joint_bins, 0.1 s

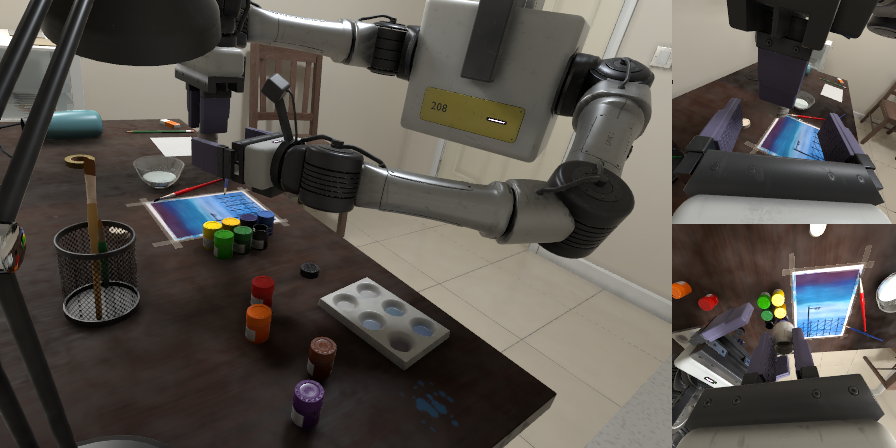R joints 91 40 -81 88 -89 100 -117, 584 -234 197, 0 0 -100, -26 -97 0, 23. L joints 69 6 -78 70 -32 28 99, 576 -200 168, 1 -100 -4, -100 -1 0, 94. Torso joints 194. Base. Camera 1026 230 363, -80 -42 -43, -52 84 15

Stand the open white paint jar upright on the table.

125 126 126 120 124 124 119 0 141 135 114 135 126 125 142 255 128 128 128 128
